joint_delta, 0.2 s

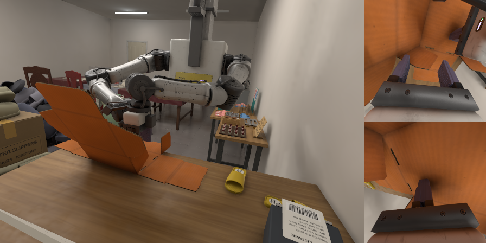R joints 69 32 -89 91 -96 57 -119, 545 -74 16, 4 43 -90, -10 -90 -43, 0. L joints 73 0 -69 54 64 -97 -40, 630 -26 107, -2 1 -100, -100 0 2, 65. Torso joints 482. Base. Camera 1108 239 351, -92 -25 -30, -29 95 8

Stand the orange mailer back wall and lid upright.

R496498497497494495503501 L490516506537535453462499
